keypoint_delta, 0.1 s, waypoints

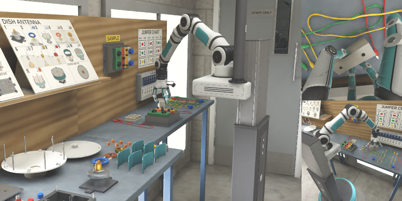R 71 487 2492, 0 100 0, -100 0 -7, 36, tips 0 -27 146, 109 -35 132, 14 21 146, -14 21 146, -106 -35 135. Base. Camera 540, 0 19 98, 100 0 0

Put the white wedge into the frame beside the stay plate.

R500499500485500500515500501t500518491i494502505m492487493r508486493l505501504 B499500500
